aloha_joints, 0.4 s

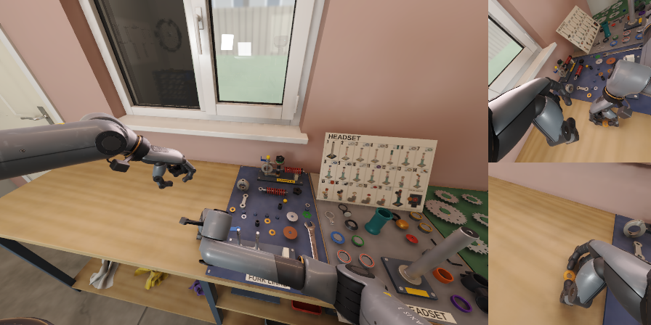R joints 45 8 -73 92 15 -66 95, 471 234 -8, -12 42 -90, 99 10 -9, 11, tips 18 26 107, 25 63 109, 6 44 75, -13 41 67. L joints 49 116 -40 134 120 -45 -8, 469 266 232, 0 -1 -100, -73 68 -1, 13, tips 17 -25 108, 26 -67 109, 6 -44 75, -13 -40 67. Torso joints 603. Base. Camera 137 13 569, 81 12 -58, 15 -99 0
[0.860, 2.025, -0.700, 2.336, 2.089, -0.786, -0.144, 0.14, 0.017, -0.025, 0.108, 0.026, -0.067, 0.109, 0.006, -0.044, 0.075, -0.013, -0.040, 0.067, 0.793, 0.141, -1.267, 1.602, 0.253, -1.159, 1.661, 0.11, 0.018, 0.026, 0.107, 0.025, 0.063, 0.109, 0.006, 0.044, 0.075, -0.013, 0.041, 0.067, 0.603, 0.000, 0.000, 0.000]

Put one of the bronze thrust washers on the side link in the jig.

[0.860, 2.023, -0.700, 2.334, 2.089, -0.787, -0.145, 0.14, 0.017, -0.025, 0.108, 0.026, -0.067, 0.109, 0.006, -0.044, 0.075, -0.013, -0.040, 0.067, 0.793, 0.139, -1.267, 1.598, 0.254, -1.157, 1.660, 0.00, 0.018, 0.029, 0.107, 0.025, 0.059, 0.108, 0.006, 0.044, 0.074, -0.013, 0.041, 0.066, 0.603, 0.000, 0.000, 0.000]
